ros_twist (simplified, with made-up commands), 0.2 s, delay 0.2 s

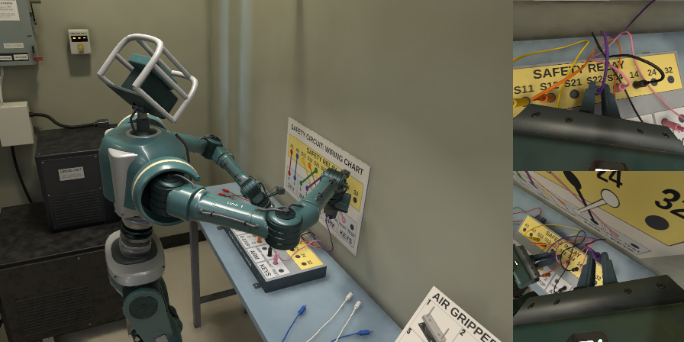R 592 -185 1076, 34 42 -84, 72 -69 -6, 12. L 498 -17 932, 54 -19 -82, -33 -94 0, 12. Base. Camera -130 -1184 1774, 37 83 -42, 92 -39 3

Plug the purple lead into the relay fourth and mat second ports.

right_twist: {linear: {x: 0.000, y: 0.000, z: 0.000}, angular: {x: 0.00, y: 0.00, z: 0.00}}
right_gripper: {position: 0.000}
left_twist: {linear: {x: -0.002, y: 0.001, z: -0.010}, angular: {x: 0.00, y: 0.00, z: 0.00}}
left_gripper: {position: 0.000}
cmd_vel: {linear: {x: 0.000, y: 0.000}, angular: {z: 0.00}}
